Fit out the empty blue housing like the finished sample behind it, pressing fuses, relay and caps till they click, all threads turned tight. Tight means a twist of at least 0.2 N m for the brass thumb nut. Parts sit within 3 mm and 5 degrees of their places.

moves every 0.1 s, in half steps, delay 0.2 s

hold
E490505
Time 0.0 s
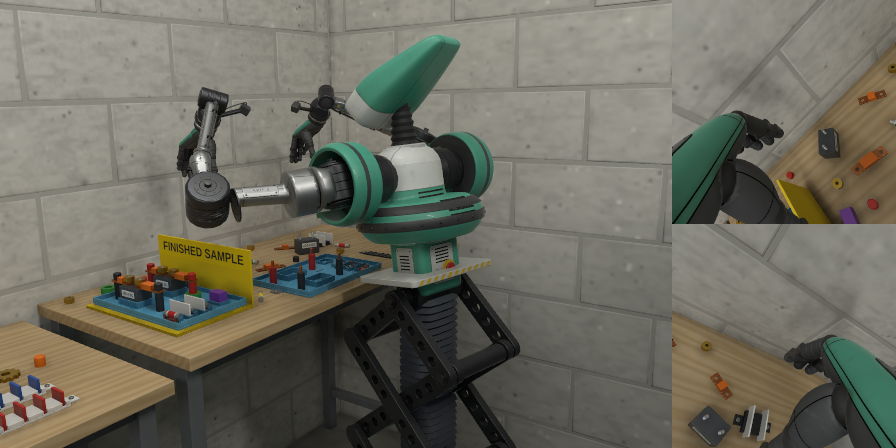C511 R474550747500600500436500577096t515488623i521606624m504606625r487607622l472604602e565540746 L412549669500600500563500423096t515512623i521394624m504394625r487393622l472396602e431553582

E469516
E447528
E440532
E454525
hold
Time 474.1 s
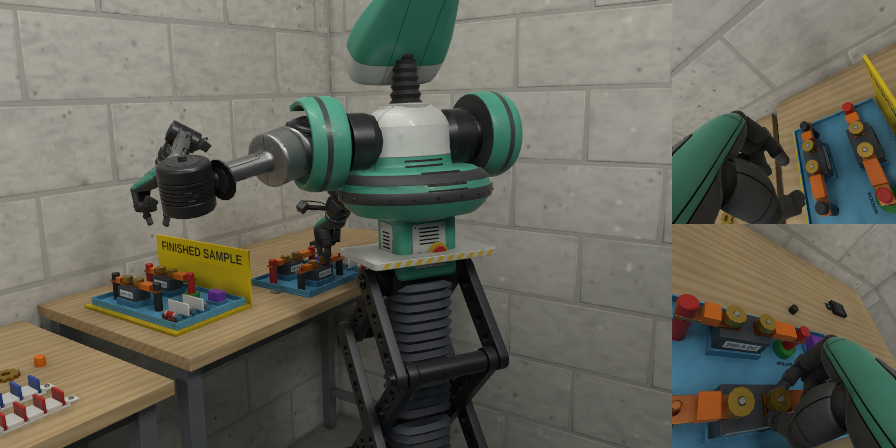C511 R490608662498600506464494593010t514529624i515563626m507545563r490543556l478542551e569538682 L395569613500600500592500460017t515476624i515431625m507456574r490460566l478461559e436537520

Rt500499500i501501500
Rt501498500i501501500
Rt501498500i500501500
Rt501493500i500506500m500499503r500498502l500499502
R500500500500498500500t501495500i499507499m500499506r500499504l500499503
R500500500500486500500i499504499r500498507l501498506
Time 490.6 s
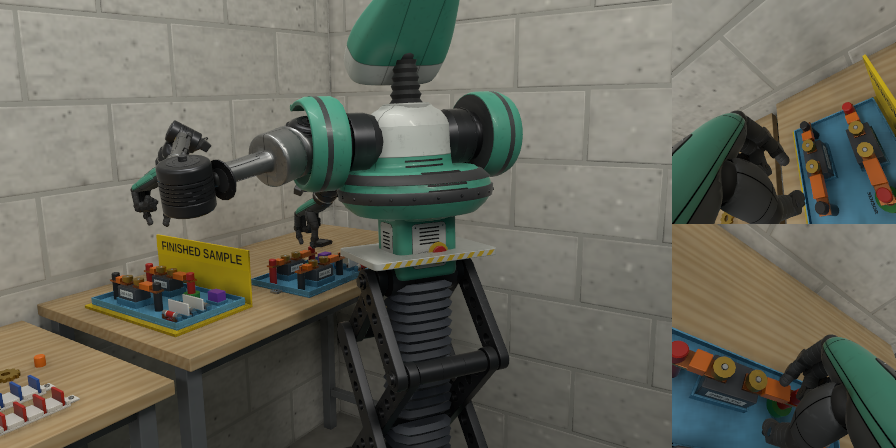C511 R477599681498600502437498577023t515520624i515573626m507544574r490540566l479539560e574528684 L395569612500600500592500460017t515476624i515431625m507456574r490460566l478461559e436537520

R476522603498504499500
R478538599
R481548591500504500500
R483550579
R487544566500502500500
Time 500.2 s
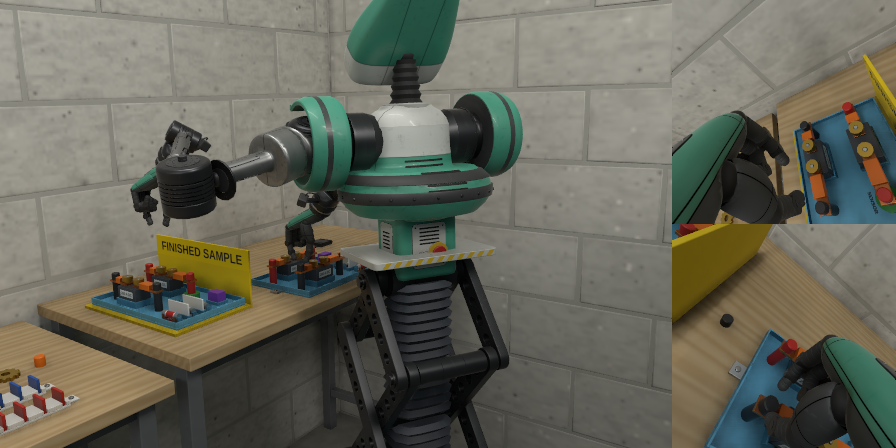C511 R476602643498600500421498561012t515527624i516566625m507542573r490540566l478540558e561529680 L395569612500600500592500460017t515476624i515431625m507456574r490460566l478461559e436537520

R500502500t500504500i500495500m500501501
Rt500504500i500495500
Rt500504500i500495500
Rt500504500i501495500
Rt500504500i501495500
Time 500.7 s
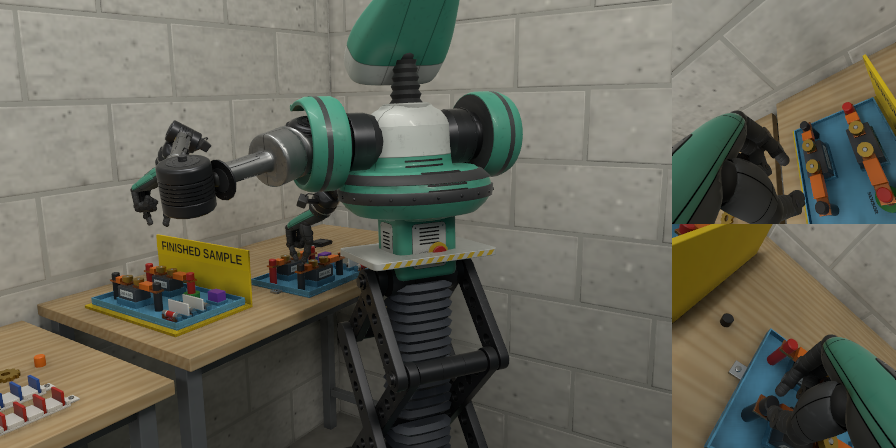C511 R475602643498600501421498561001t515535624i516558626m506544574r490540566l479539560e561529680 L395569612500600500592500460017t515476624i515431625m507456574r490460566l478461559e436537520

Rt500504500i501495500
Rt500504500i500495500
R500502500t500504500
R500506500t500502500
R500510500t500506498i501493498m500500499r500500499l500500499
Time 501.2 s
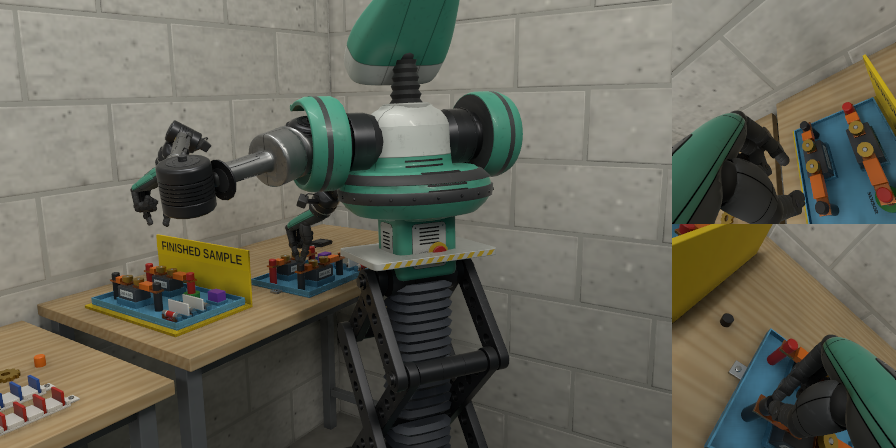C511 R475602643498600501421498561000t515540625i516552626m506544574r490540566l479539560e561529680 L395569612500600500592500460017t515476624i515431625m507456574r490460566l478461559e436537520

R500514500t500506498i501494498m500500497r500500497l500500498
R500514500l500500497
R502520501t501509497i501492497m500500497r500500497
R502522501m500500497r500501498l500501498
R502522501m500500497r500501498
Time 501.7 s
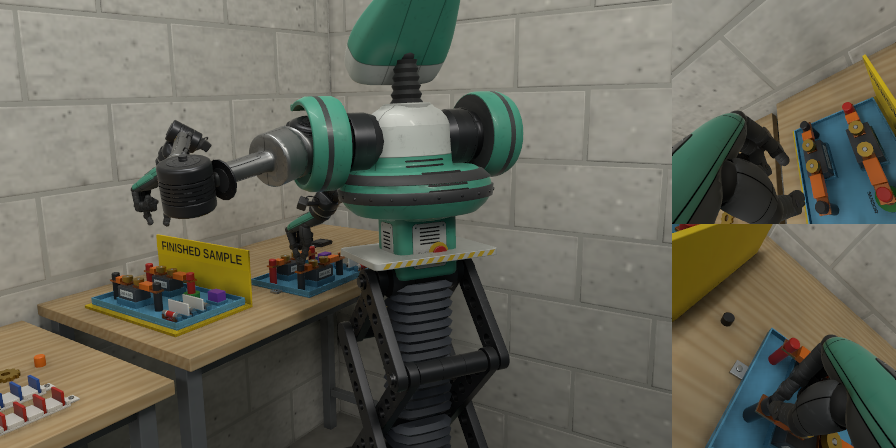C511 R475604643497600501421497561000t514539625i517549625m506544571r490540563l479539557e560530679 L395568612500600500592500460017t515476624i515431625m507456574r490460566l478461559e436537520

Rr500501498l500501498
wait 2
R502508501500500500500t501508497i501495498
R500492500500498500500t501500499i500504500m500500502r500500502l501500502
R491478501500494500500t500489500i498516501m500500505r500500503l501498503
R478468500500490500500t500485500i498522501m500500506r500501503
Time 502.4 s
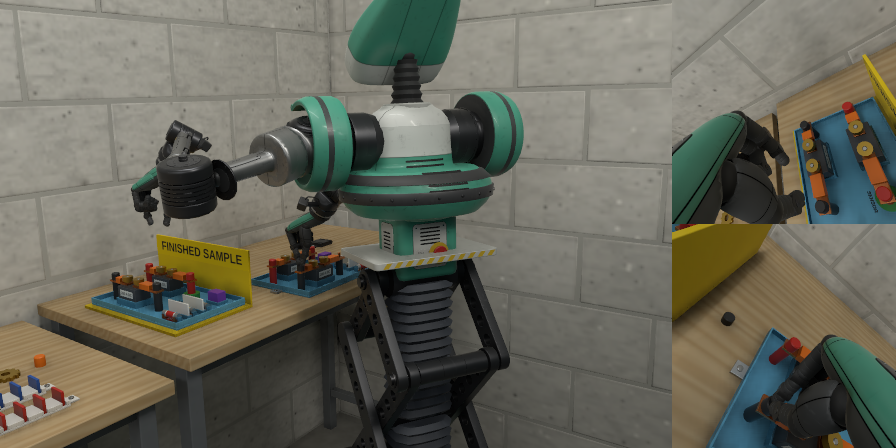C511 R475603643498600501420498560000t515538624i517549625m506544569r490541561l478540555e560530679 L395569612500600500592500460017t515476624i515431625m507456574r490460566l478461559e436537520

R457484496500482500500m500500504r500500502l500499503
R436508494501472498500r500499503
R422526495501464498500r500499501e467534480
R418534495500462500500r500499501e471568476
R418538495500462500500e471584469
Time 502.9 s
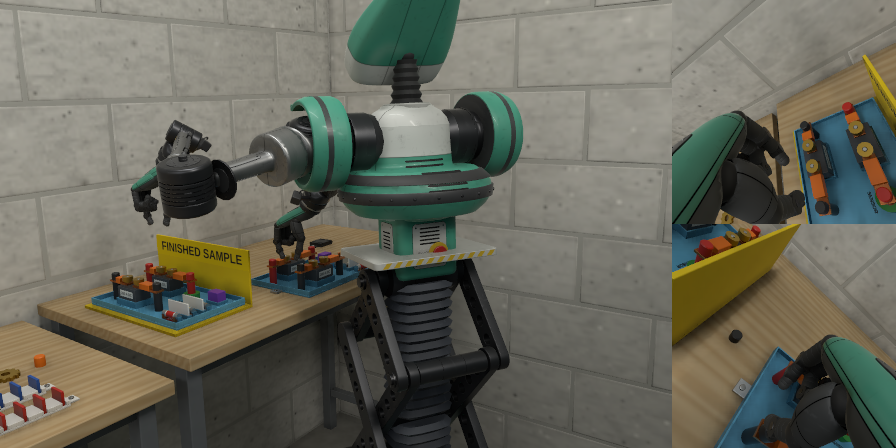C511 R465601642499600500412499547018t515524624i515570626m506544574r490541565l479539559e555530677 L395568612500600500592500460017t515476624i515431625m507456574r490460566l478461559e436537520

R421540494502462501500e467582459
R424538496502464501500e465574454
R431534496502468501500e464560449
R446530496500476500500e469548453
R463520496500484500500e478534463
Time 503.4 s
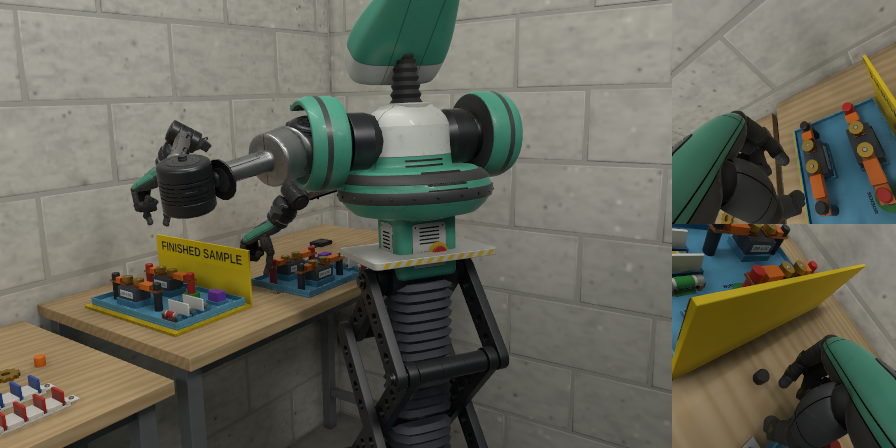C511 R444611641500600501401500515019t515523624i515571626m506544574r490540566l479539559e546549666 L395569612500600500592500460017t515476624i515431625m507456574r490460566l478461559e436537520

R483512500e490520481
R496504500501496503500e498508495
R500498500
hold
hold
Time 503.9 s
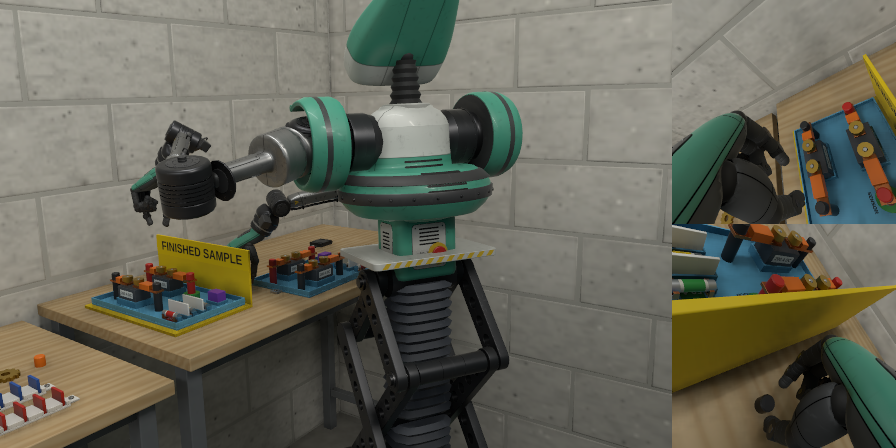C511 R437614640499600501400499504019t515523624i515571626m506544574r490540566l479539559e543553661 L395568613500600500592500460017t515476624i515431625m507456574r490460566l478461559e436537520

R500504500
R501508498
R499510497
R499510497498502499500
R501510498
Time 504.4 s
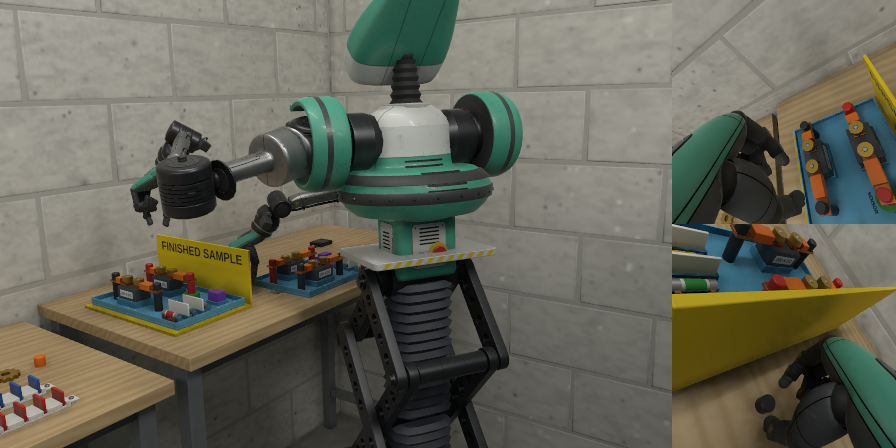C511 R437616640499600501400499504019t515523624i515571626m506544574r490540566l479539559e543554661 L395569612500600500592500460017t515476624i515431625m507456574r490460566l478461559e436537520

R501510498
R500510500
R500510500
R500512500
R501510498
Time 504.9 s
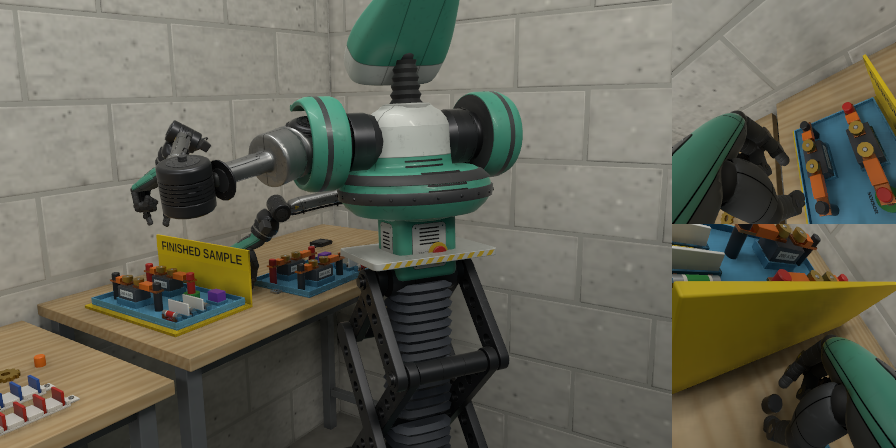C511 R437618639500600500400500505019t515523624i515571626m506544574r490540566l479539559e542555660 L395569612500600500592500460017t515476624i515431625m507456574r490460566l478461559e436537520

R500510500
R500510500
R502510501
R502508501
R500500500
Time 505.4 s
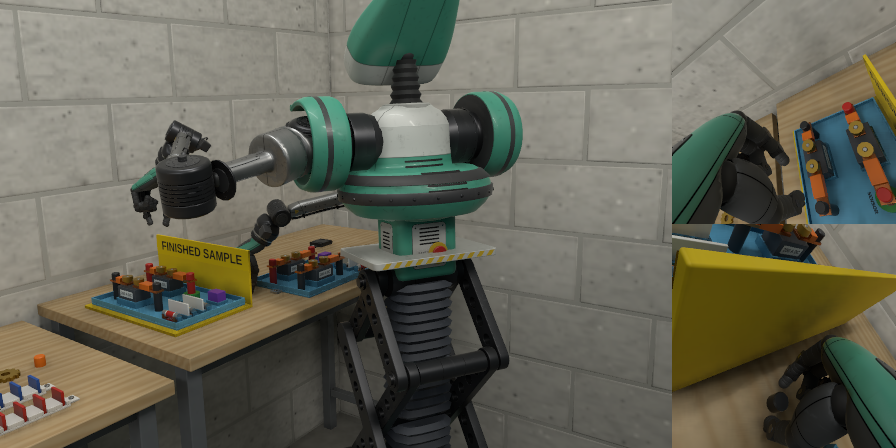C511 R436621639499600500400499505019t515523624i515571626m506544574r490540566l479539559e542556659 L395569612500600500592500460017t515476624i515431625m507456574r490460566l478461559e436537520

hold
R500500500
hold
Ri500500499
hold
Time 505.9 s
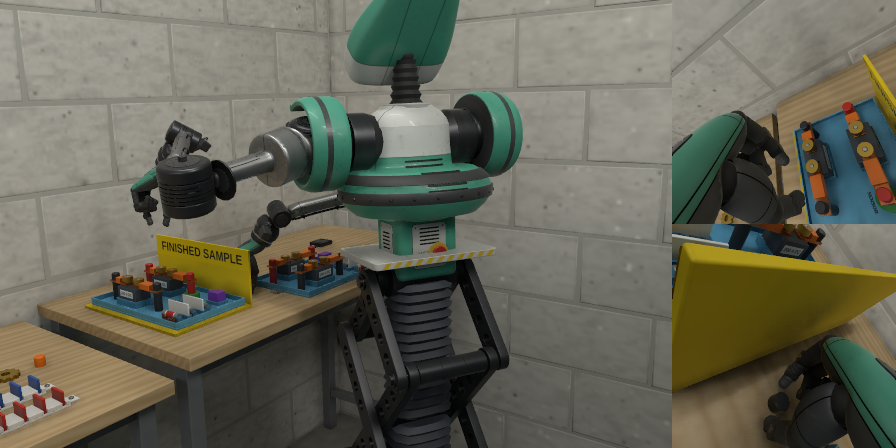C511 R437621639500600500400500505019t515523624i515570625m506544574r490540566l479539559e542556659 L395569612500600500592500460017t515476624i515431625m507456574r490460566l478461559e436537520

Rt501505500i500495500
Rt500505500i499497500
Ri499497500e501508496
Rt500504500i500495500
R502498501t500504500
Rt500504500i500495500
Rt500504500i501495500
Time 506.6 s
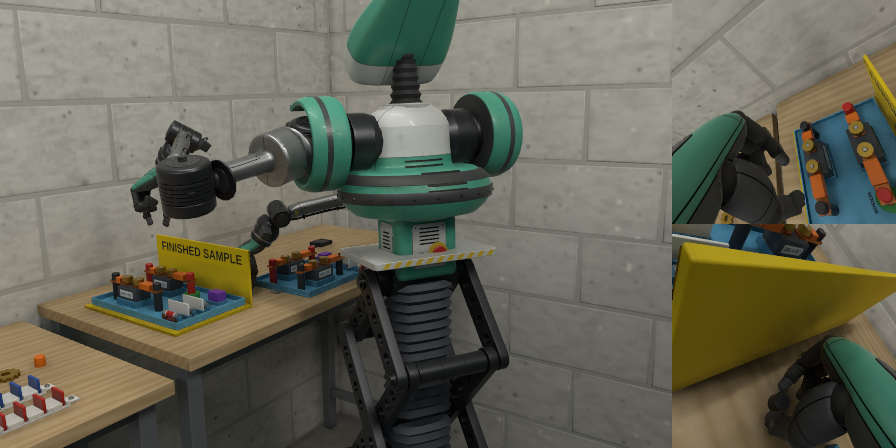C511 R436621639500600500400500505011t515529624i515566625m506544574r490540566l479539559e542557658 L395569612500600500592500460017t515476624i515431625m507456574r490460566l478461559e436537520

Rt500499500i500499500
R500500500t501505498i501494498m500500499
Rt501512496i501488496m500500497r500500497l500501498
R500500500t502518494i503484494l501500497
Rm500500497r500500497l501501497
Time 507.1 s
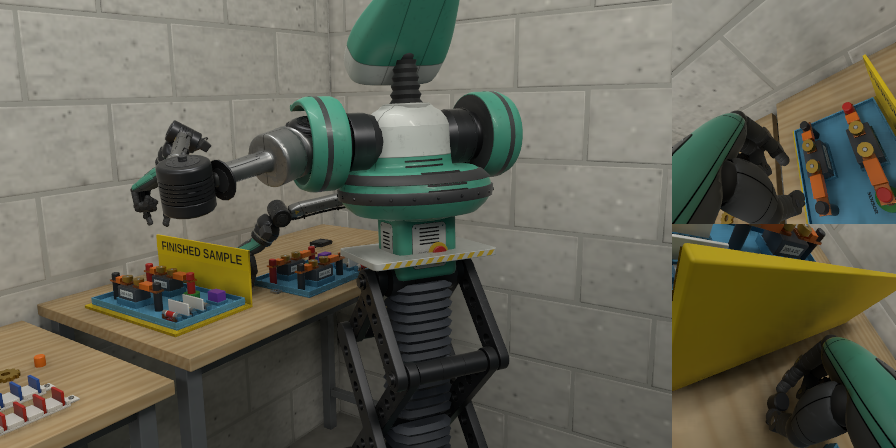C511 R437621639500600500400500505006t515531624i515561625m506544573r490540565l479539559e543557658 L395569612500600500592500460017t515476624i515431625m507456574r490460566l478461559e436537520

Rm500500497r500500497l501501497
Rm500500497r500500497
Rm500500497r500500497l500500498
Rm500500497r500500497l500500498
hold
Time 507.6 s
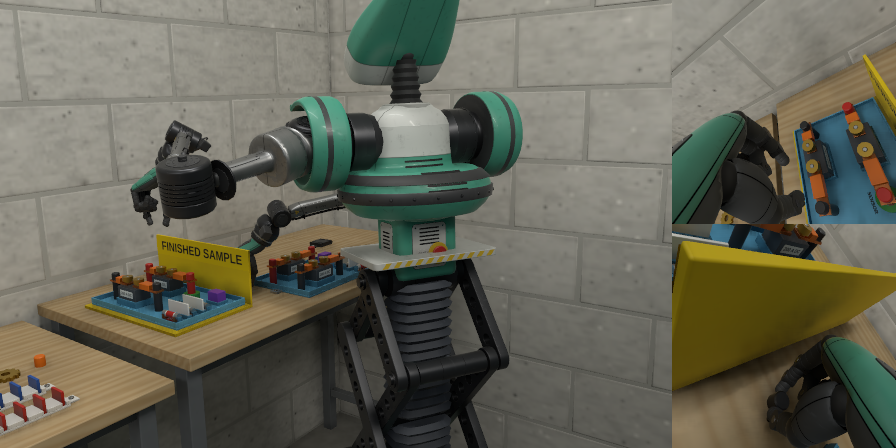C511 R437621639500600500400500505005t515532624i517561625m506544569r491540561l479540555e542557658 L395569612500600500592500460017t515476624i515431625m507456574r490460566l478461559e436537520

Ri501485495m500500497r499501498l500501498
R500492500
R500472500m500500497r500501499
R504448501
R512426507500504500500m500501498r500501499l500501499
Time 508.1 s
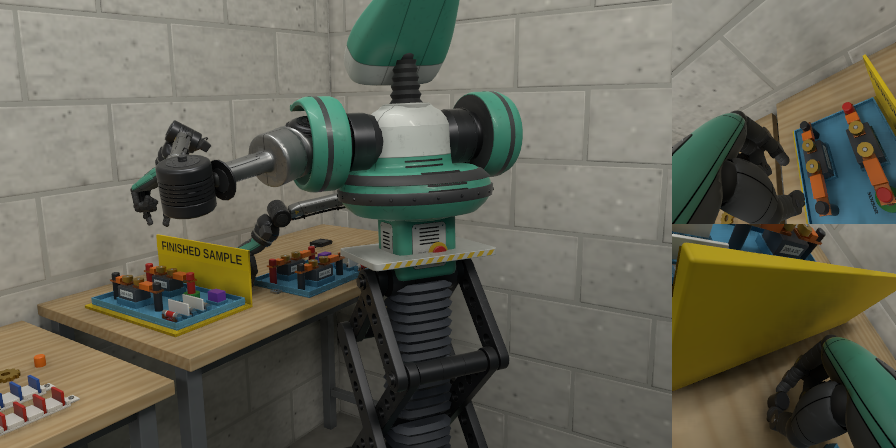C511 R437620639500600500400500505005t515532624i515561625m506544565r490541557l479541552e543556659 L395569612500600500592500460017t515476624i515431625m507456574r490460566l478461559e436537520

R530420516500508500500e528476539
R559436534500516500500e555486550
R585456547501522498500r499501499e575494556
R597468554501526498500
R599474554500526500500
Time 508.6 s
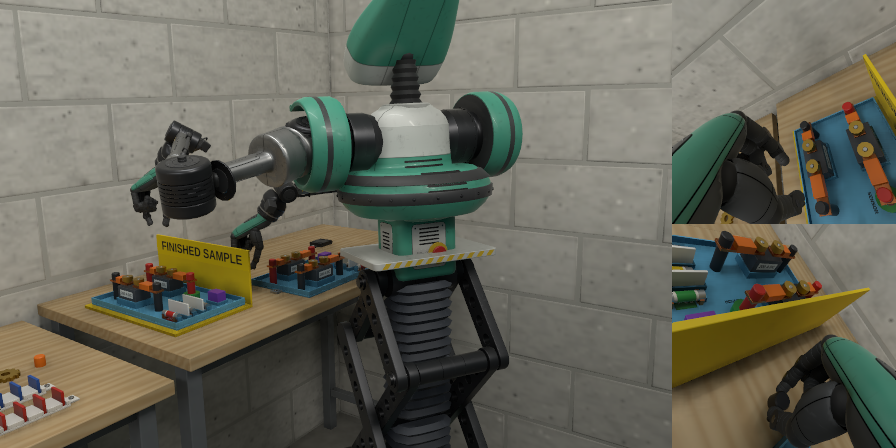C511 R445603644499600501401499514006t515532624i515561625m506545563r490542556l478542551e553551670 L395569612500600500592500460017t515476624i515431625m507456574r490460566l478461559e436537520

R597476554498526499500
R597480554499526497500
R597482554501526498500
R599484554501528498500e593496515
R601490553499528497500e596498508
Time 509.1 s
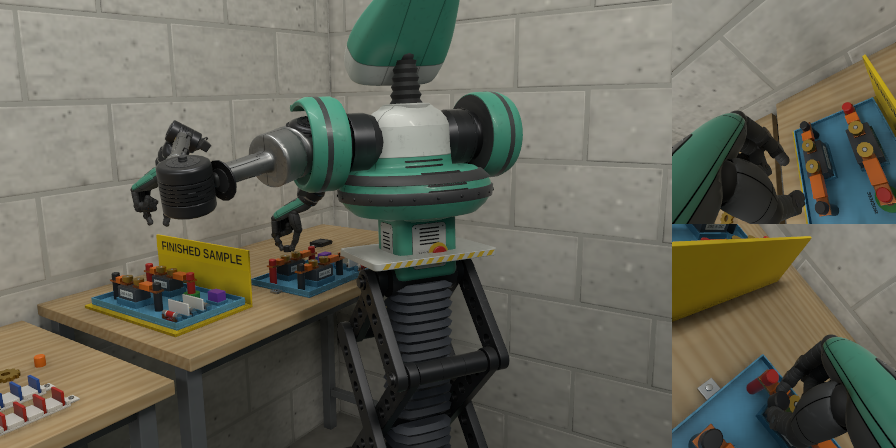C511 R473596660499600501408499538006t515532624i515561625m506545563r489542556l478542551e577549680 L395569612500600500592500460017t515476624i515431625m507456574r490460566l478461559e436537520

R598500552499526497500e594498503
R588516548501524498500
R574526540501520498500
R551528529499514497500
R530522516498508499500
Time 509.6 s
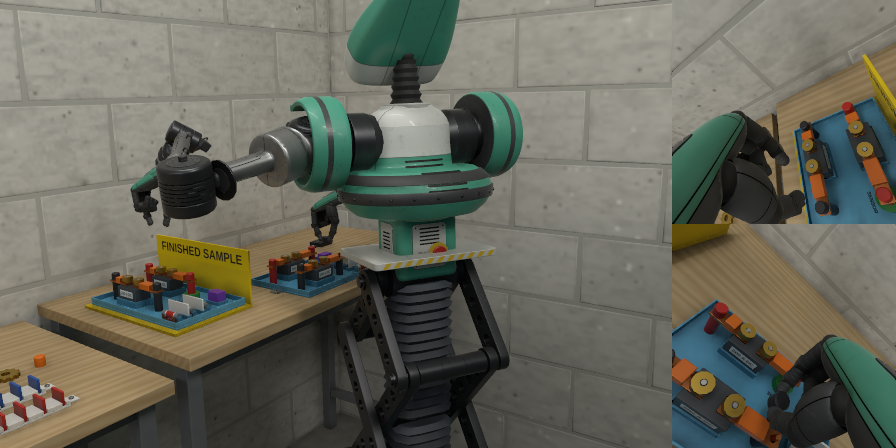C511 R497597673500600501419499558006t515532624i515561625m506545563r489542556l478542551e601549681 L395569612500600500592500460017t515476624i515431625m507456574r490460566l478461559e436537520

R514510508
hold
R500500500501500498500
hold
hold
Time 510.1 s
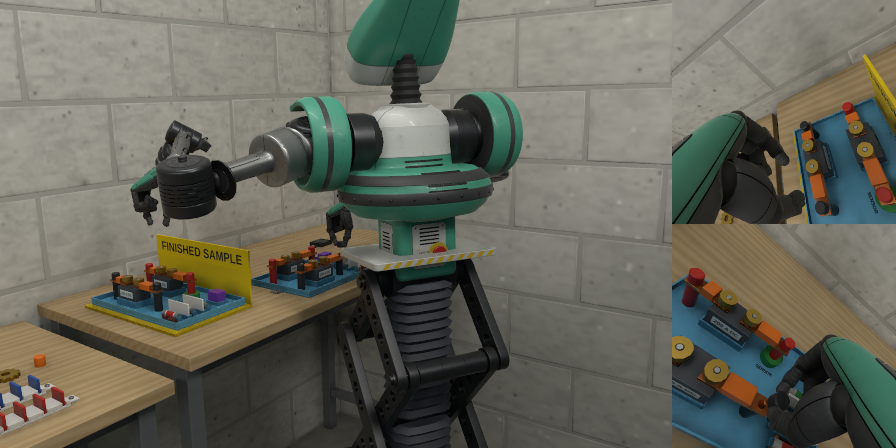C511 R501600675500600500421500561006t515533624i515561625m506545563r489542556l478542551e605549680 L395569612500600500592500460017t515476624i515431625m507456574r490460566l478461559e436537520

R498502499
R496504499501500503500
R497506497503500503500
R497506497503500503500
R496508499504500501500
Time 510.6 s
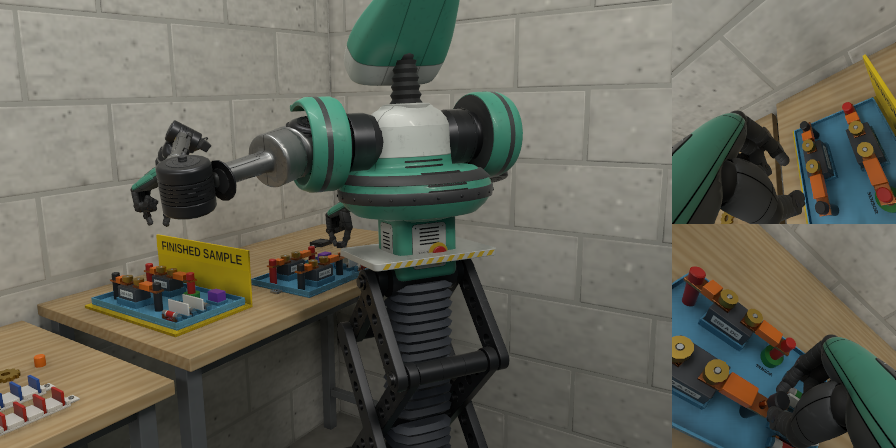C511 R500601675499600502421498561006t515533624i515561625m506545563r489542556l478542551e604550679 L395569612500600500592500460017t515476624i515431625m507456574r490460566l478461559e436537520

R498510499
R500510500
R500508500
R500508500
R500508500
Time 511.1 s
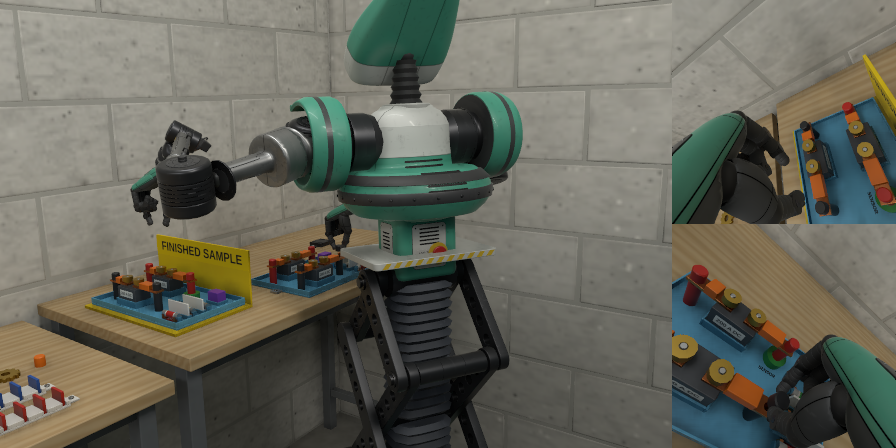C511 R500603675499600503421497561006t515533624i515561625m506545563r489542556l478542551e604551679 L395569612500600500592500460017t515476624i515431625m507456574r490460566l478461559e436537520

R500506500
R500506500
R500508500
R500508500t503515495r500501500
R501508498
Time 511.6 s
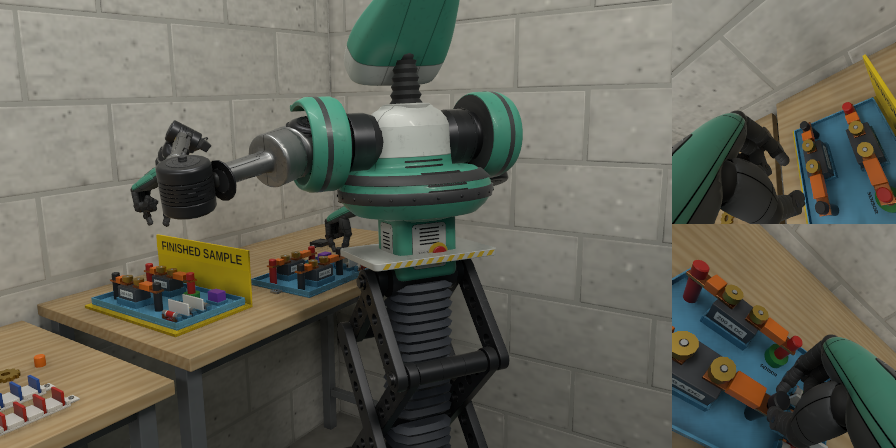C511 R500605675499600503421497561006t515533624i515561625m506545563r489542556l478542551e604552679 L395569612500600500592500460017t515476624i515431625m507456574r490460566l478461559e436537520

R501508498
R500506500
R500504500
hold
hold
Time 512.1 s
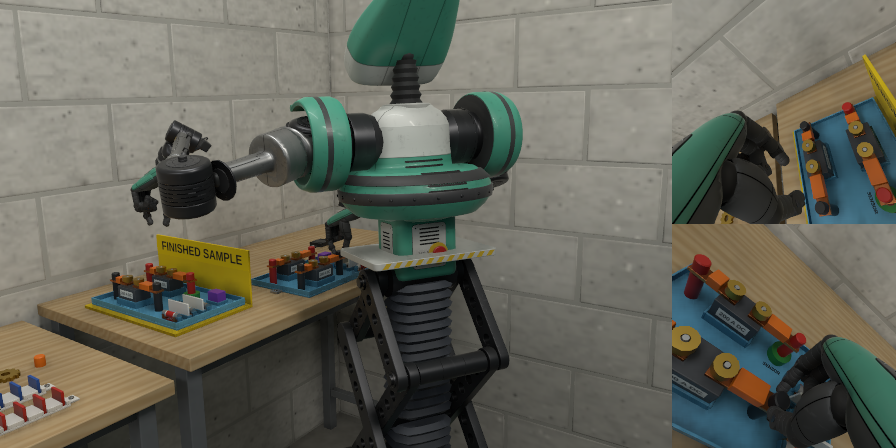C511 R500607675498600503421497561005t516533624i515562625m506545563r490543556l478542551e604553678 L395569612500600500592500460017t515476624i515431625m507456574r490460566l478461559e436537520

Rt501509498i501490497
Rt500502500i500498500
Rt500499500i500501500
Rt500499500i500501500
Rt501498500i500502500
R500500500t501498500i500502500
Rt500498500i500502500
Rt500498500i500502500m500499503r500499502l500499502
Rt500498500i500502500m500499504r500497504l501498503
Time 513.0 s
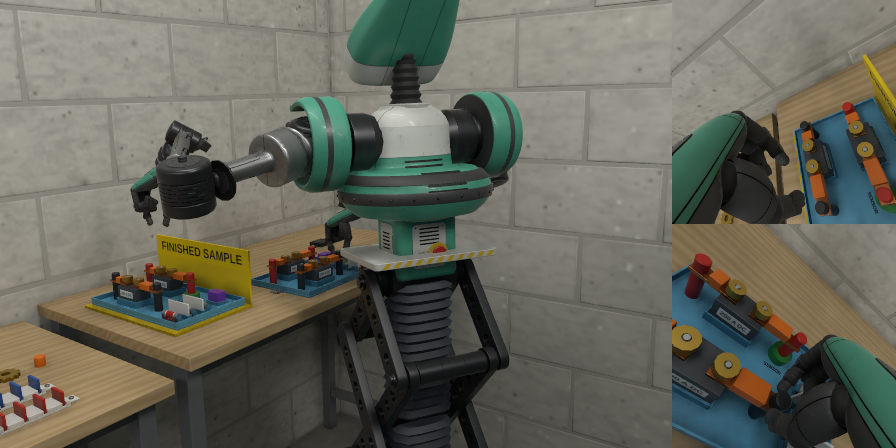C511 R500607675498600503421497561011t516529624i515566626m506545563r490543556l478542551e604553678 L395569612500600500592500460017t515476624i515431625m507456574r490460566l478461559e436537520

Rm500499508r500498506l501498506
Rr500499504l500500504
Rt500499501l500500503
R500494500m500500502r500500502l500500502
R500486500m500500502
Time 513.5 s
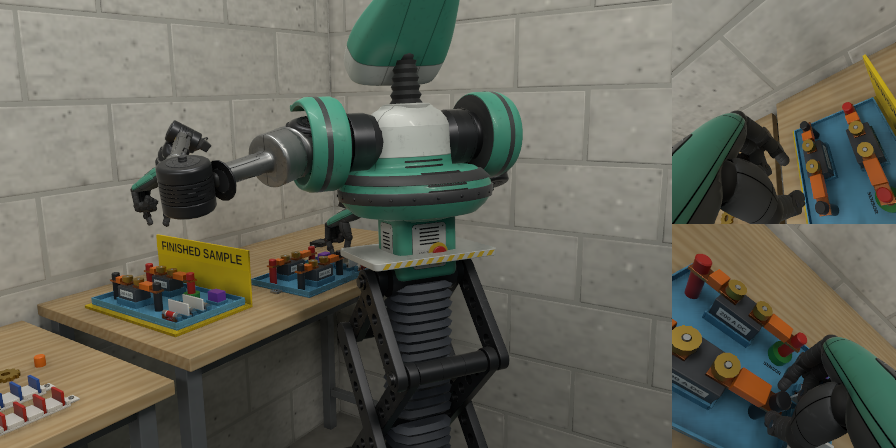C511 R500607675498600503421497561014t515527624i515567626m506543571r490540562l478540557e604553678 L395569612500600500592500460017t515476624i515431625m507456574r490460566l478461559e436537520

R500478500m500500502r500500502
R500476500m500500502r500500502l501500501
R500480500m500500502r500500502
hold
R500496500l500499501
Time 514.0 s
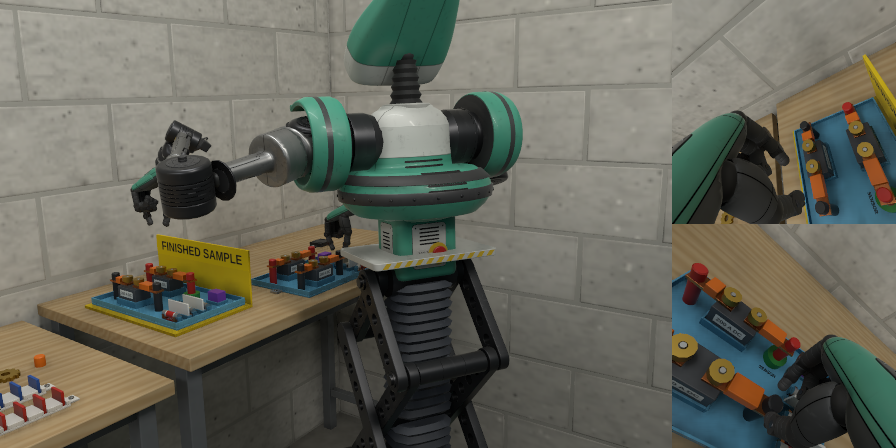C511 R500602675498600503421497561014t515527625i515567626m507543573r490540565l479540559e604551679 L395569612500600500592500460017t515476624i515431625m507456574r490460566l478461559e436537520

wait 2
Rt500506500i500495500
R502498501499498502500t500507500i500494500
Rt499507500i500494500
R500498500500500500500t500506500i501494500
Rt500506500i501494500
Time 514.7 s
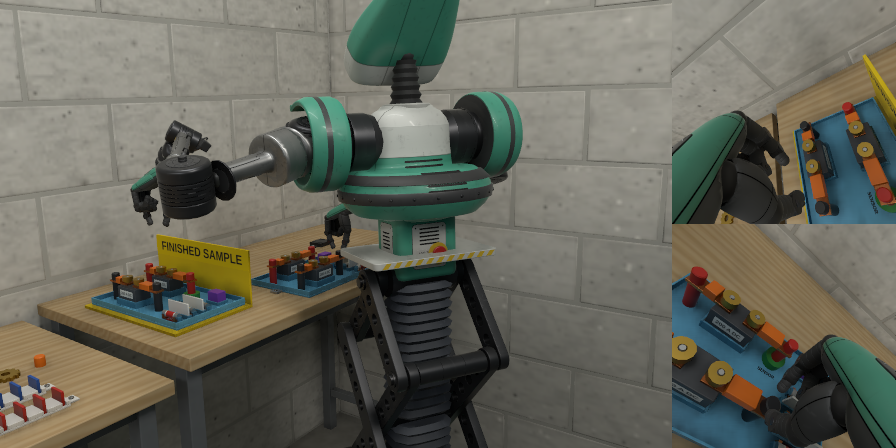C511 R500602675498600503420496560005t515533625i515562626m507543574r490540566l478539560e605551679 L395569612500600500592500460017t515476624i515431625m507456574r490460566l478461559e436537520

R500500500t500506500i501494500
Rt500507500i501494500
Rt500505499i501494499
R500504500t500506498i500495498
R500510500t501510496i501491496m500500498r500500498l501501498
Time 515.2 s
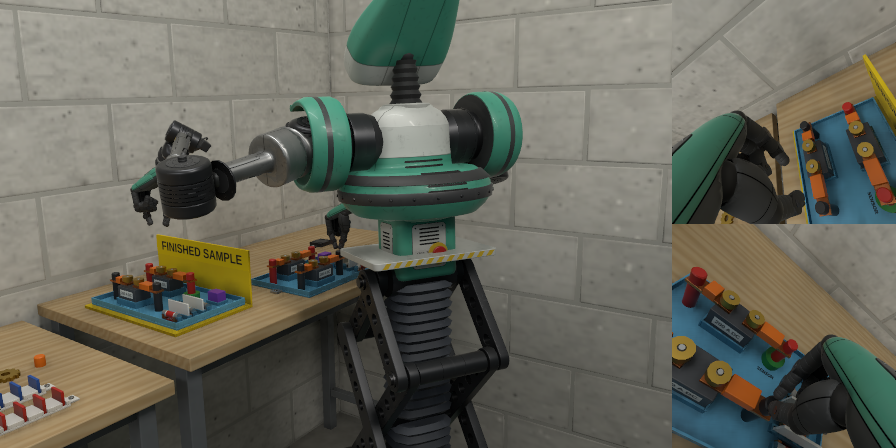C511 R500602675498600503421497561000t515541625i517554626m507543574r490540566l478539560e604551679 L395569612500600500592500460017t515476624i515431625m507456574r490460566l478461559e436537520

R500514500t500506498i500495498m500500497r500500497l501500497
R500514500m500500497r500500497l501500497
R500520500t501510497i501491497m500500497r500500497l500500498
R502524501t501514495i502487495m500500497r500500497l500500498
R501524503m500500497l501501498
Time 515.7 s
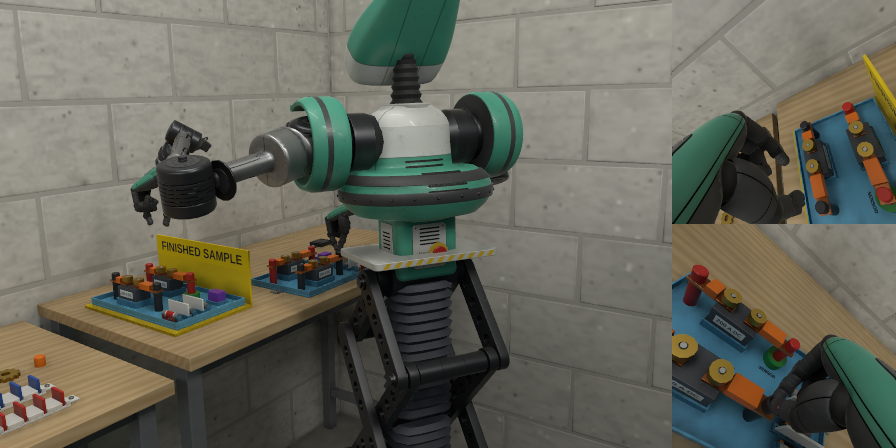C511 R500603675498600504421496561000t514542624i516553625m507543571r490540563l479539557e604551679 L395568612500600500592500460017t515476624i515431625m507456574r490460566l478461559e436537520

Rm500500497r500500497l501501498
Rt503513495m500500497l500501498
Rm500500497r500501497l500500498
R501520503l500500498
R502508501500500500500t503502499i501498499m500500501r500500501l500500501
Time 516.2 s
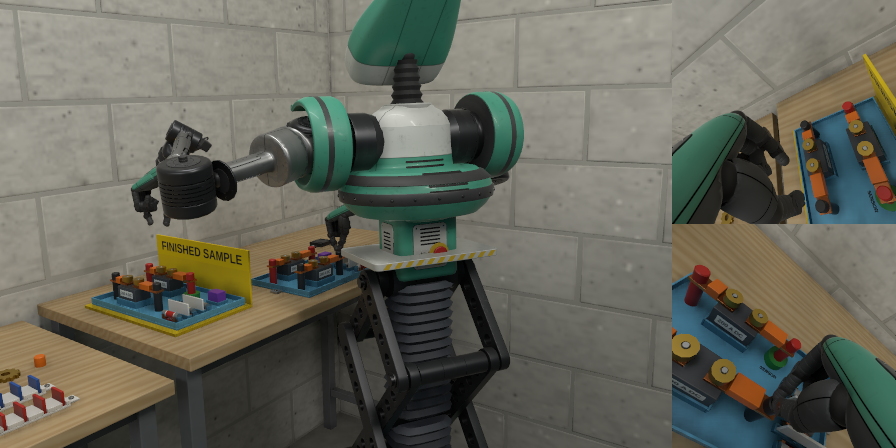C511 R500603674497600504420496560000t513543624i516553625m507543565r490541558l479540553e604551679 L395568612500600500592500460017t515476624i515431625m507456574r490460566l478461559e436537520

R502494501t502482501i499517501m500500502r500499504
R516488509500502500500t502468500i499530500m500500507l500499506
R533480520499508502500t500469500i498529500r500500507l500500504
R555478530499512502500i499517499r500501504l500500503
R570474541500516500500m499500503r500501503l500500502
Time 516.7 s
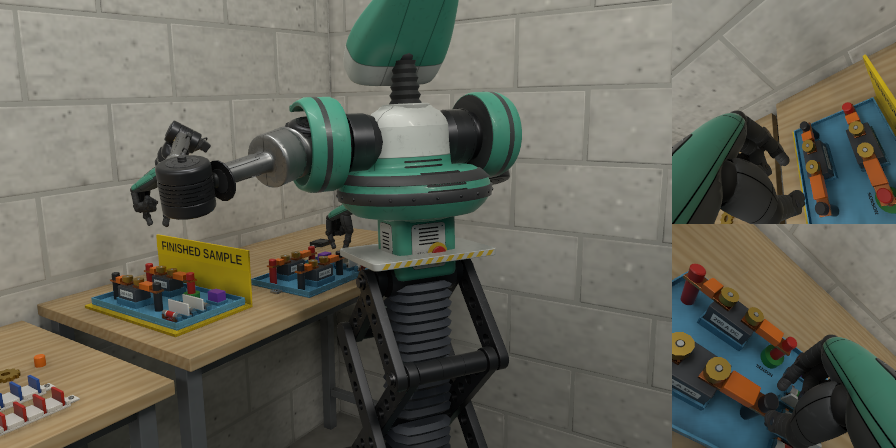C511 R503601676497600503422496562029t515517625i515579626m507543571r490540563l478540557e608550679 L395569613500600500592500460017t515476624i515431625m507456574r490460566l478461559e436537520

R581470550498518499500t500498500r500500501
R586468554498518499500
R585468556498520499500
R586468554499520497500
R588468554499520497500
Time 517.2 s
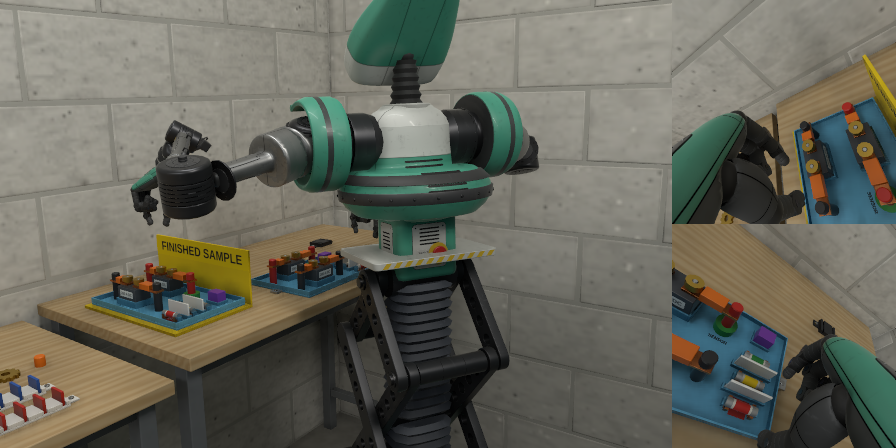C511 R526593691498600503434496575040t515509624i515584625m506543574r490540566l478540559e628542672 L395569613500600500592500460017t515476624i515431625m507456574r490460566l478461559e436537520

R588468554496520499500
R588468554496520499500
R586468554498520499500
R586470554498520499500
R586470554498518499500
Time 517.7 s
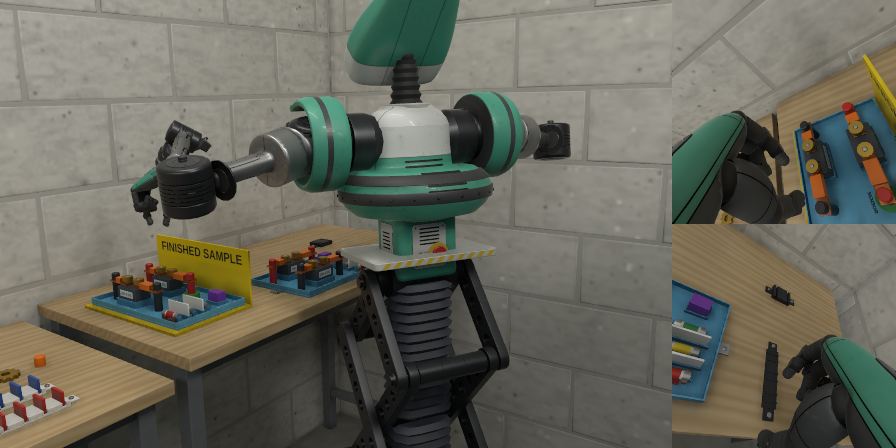C511 R547585703499600501448498585040t515509624i515584625m506543574r490540566l478540559e644532661 L395569612500600500592500460017t515476624i515431625m507456574r490460566l478461559e436537520

R581472550498518499500
R571474543500516500500
R553480534501512498500
R538486524499508497500
R519492512
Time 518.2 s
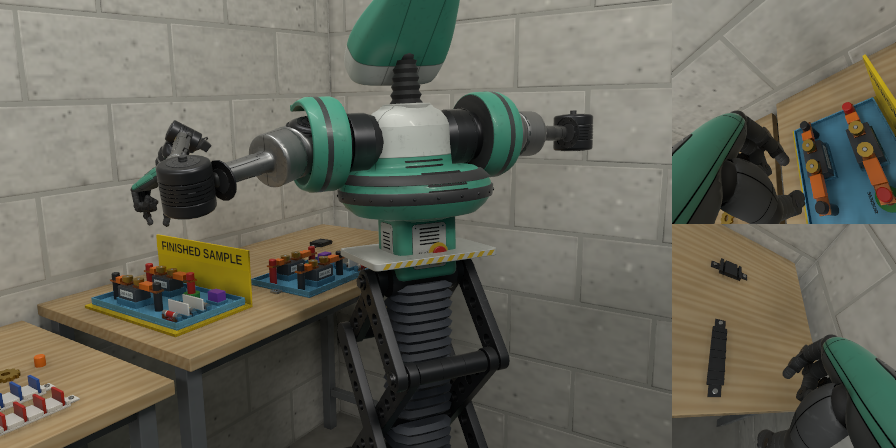C511 R567578716500600500461500592040t515509624i515584625m506543574r490540566l478540559e651527651 L395569612500600500592500460017t515476624i515431625m507456574r490460566l478461559e436537520

R507498505500502500500
R500500500
hold
hold
hold
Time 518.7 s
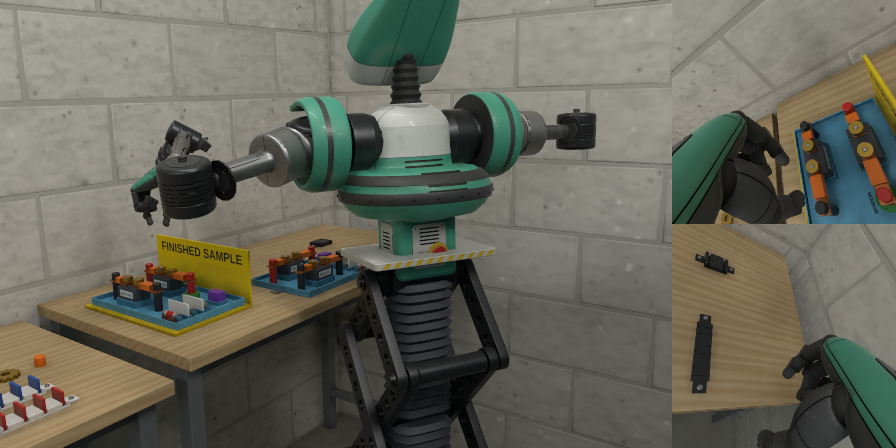C511 R569578717500600500463500593040t515509624i515584625m506543574r490540566l478540559e652527650 L395569612500600500592500460017t515476624i515431625m507456574r490460566l478461559e436537520

hold
hold
hold
hold
hold
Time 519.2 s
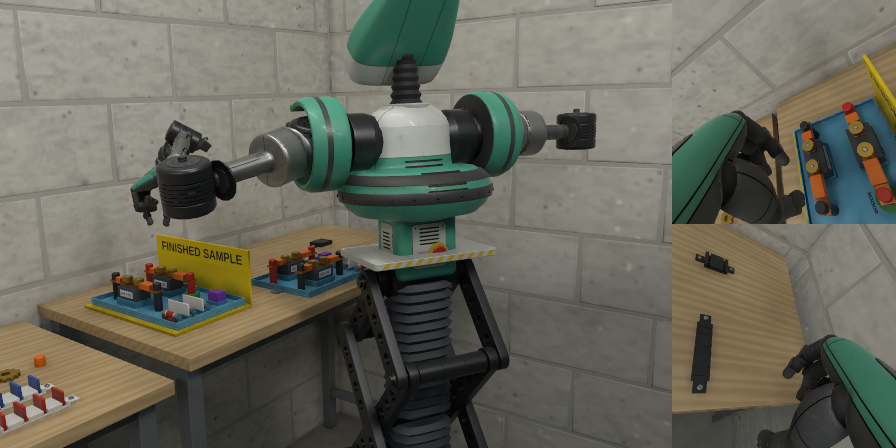C511 R569578717500600500463500593040t515509624i515584625m506543574r490540566l478540559e652527650 L395569612500600500592500460017t515476624i515431625m507456574r490460566l478461559e436537520

hold
hold
hold
hold
hold
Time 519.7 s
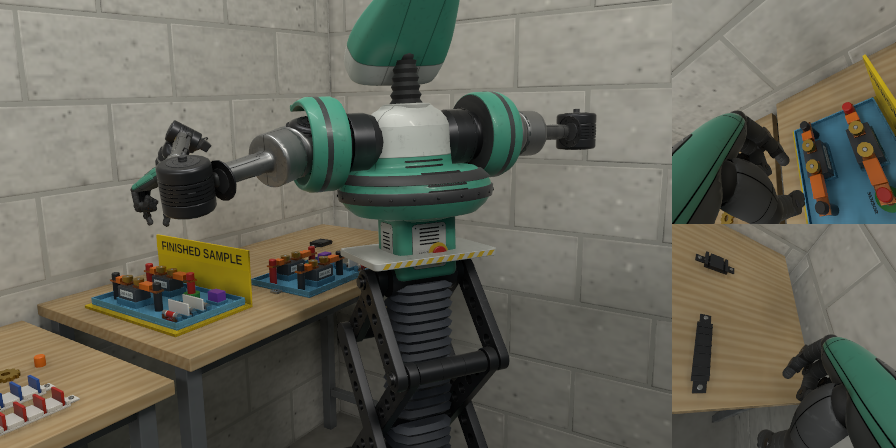C511 R569578717500600500463500593040t515509624i515584625m506543574r490540566l478540559e652527650 L395569612500600500592500460017t515476624i515431625m507456574r490460566l478461559e436537520

done
